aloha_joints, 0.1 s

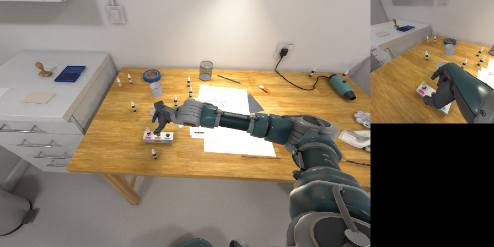R joints 56 48 -73 108 40 -44 85, 566 -29 99, 4 59 -81, 100 -7 0, 32, tips 15 14 124, 15 79 125, 7 44 74, -10 40 66, -21 39 59. Torso joints 678. Base. Head -17 50. Camera 128 -26 615, 61 -19 -77, -29 -96 0
[0.979, 0.838, -1.281, 1.894, 0.699, -0.769, 1.491, 0.33, 0.015, 0.014, 0.124, 0.015, 0.079, 0.125, 0.007, 0.044, 0.074, -0.010, 0.040, 0.066, -0.021, 0.039, 0.059, 0.678, 0.000, 0.000, 0.000, -0.297, 0.871]

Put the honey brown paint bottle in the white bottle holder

[0.919, 0.911, -1.259, 2.100, 0.546, -0.925, 1.666, 0.33, 0.015, 0.014, 0.124, 0.015, 0.079, 0.125, 0.007, 0.044, 0.074, -0.010, 0.041, 0.065, -0.021, 0.039, 0.060, 0.678, 0.000, 0.000, 0.000, -0.296, 0.871]
